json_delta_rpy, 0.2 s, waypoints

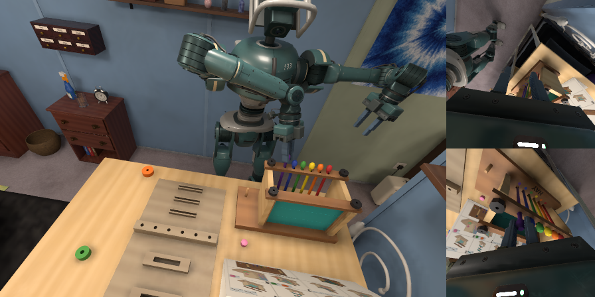R 422 14 239, 40 10 -91, -56 82 -15, 17. L 334 324 294, 2 -20 -98, 99 11 -1, 39. Base. Camera 869 -304 719, -71 15 -69, 12 99 9

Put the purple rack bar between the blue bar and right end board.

{"right": {"position": {"x": 2.0, "y": -0.2, "z": -14.0}, "grip": 0.01}, "left": {"position": {"x": -0.2, "y": 0.4, "z": -0.1}}, "base": {"forward": 0.3, "left": 0.1, "turn_left": 0.0}}
